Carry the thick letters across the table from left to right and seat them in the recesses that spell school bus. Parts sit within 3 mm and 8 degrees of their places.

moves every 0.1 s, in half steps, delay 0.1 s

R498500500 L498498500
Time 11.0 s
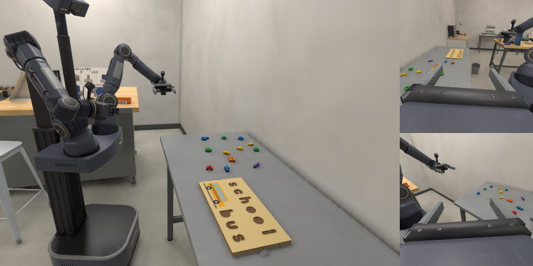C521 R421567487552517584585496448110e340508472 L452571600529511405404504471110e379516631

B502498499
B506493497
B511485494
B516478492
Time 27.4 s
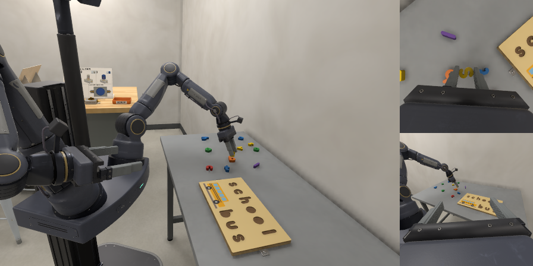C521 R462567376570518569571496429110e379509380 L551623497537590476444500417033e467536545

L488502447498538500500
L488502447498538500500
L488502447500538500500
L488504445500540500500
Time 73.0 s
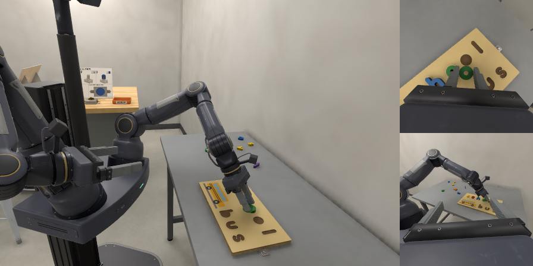C521 R462567375570517569571496429110e379509381 L552626406548583472450500414032e503549493

hold
L511500494
L526502485
L533510482
L531514482
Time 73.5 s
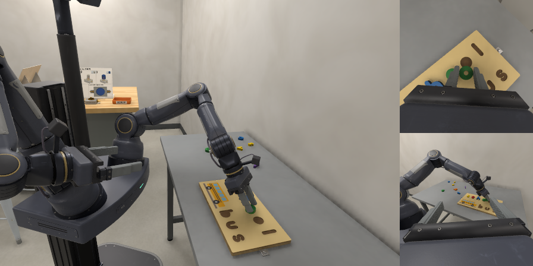C521 R462567375570517569571496429110e379509381 L555626405548583472450500414032e504551491

L524516487
L513518493
L506518497
L502514500
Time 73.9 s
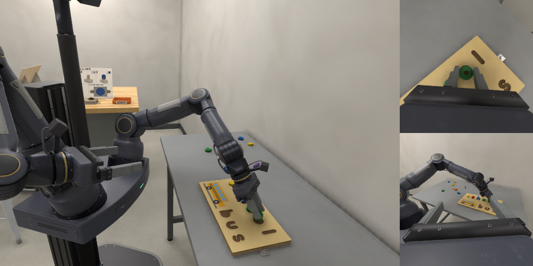C521 R462567375570517569571496429110e379509381 L561630401548583472450500414032e506556487

L502508500
L502506500
L500506500
L498506502
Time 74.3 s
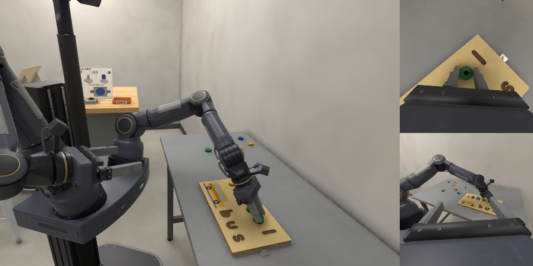C521 R462567375570517569571496429110e379509381 L562633401548583472450500414032e507558487

L496504503
hold
hold
L498502502502500500514
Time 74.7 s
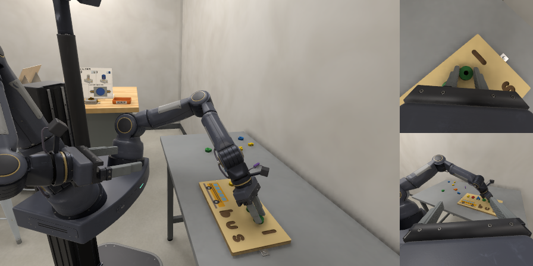C521 R462567375570517569571496429110e379509381 L562634401548583471450500414032e507558486

L498502502502500500508
hold
L498500502
L499484506
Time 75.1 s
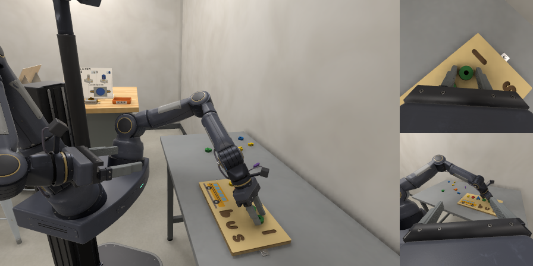C521 R462567375570517569571496429110e379509381 L561634401548583472449500414040e507558486

L500458512500498500500
L504446530500488500495
L508450555498476500500
L515462579500466500500
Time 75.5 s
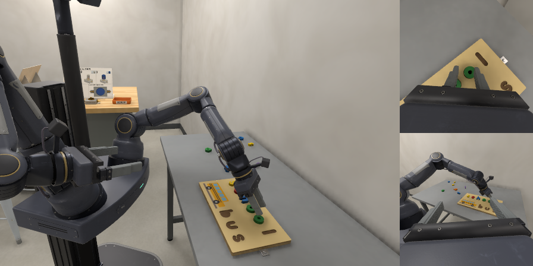C521 R462567375570517569571496429110e379509381 L562626405550583475455500411035e505554488

L517472590500462500500
L515484591500464500500
L516488595500464500500e489482537
L516492593500464500500
